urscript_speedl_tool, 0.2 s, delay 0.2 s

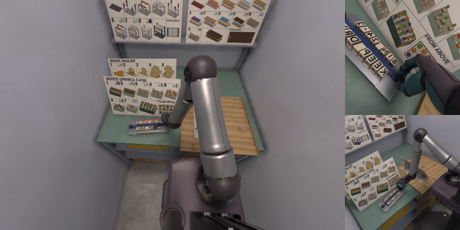R -50 797 437, -2 100 2, -37 -3 93, 19, tips 15 30 124, 24 63 125, 6 65 125, -10 41 57, -21 41 52. Base. Head 3 57. Camera 842, 0 84 54, 100 0 0

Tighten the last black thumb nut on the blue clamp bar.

speedl(in_tool([0.006, 0.007, -0.001, -0.01, -0.04, 1.53]), a=5)
rq_move(244)
set_thumb([0.000, 0.000, 0.000])
set_index([-0.003, -0.005, -0.003])
set_middle([0.000, 0.000, 0.000])
set_ring([0.000, 0.000, 0.000])
set_little([0.000, 0.000, 0.000])
set_base([0.000, 0.000, 0.00])
set_head([0.00, 0.00])
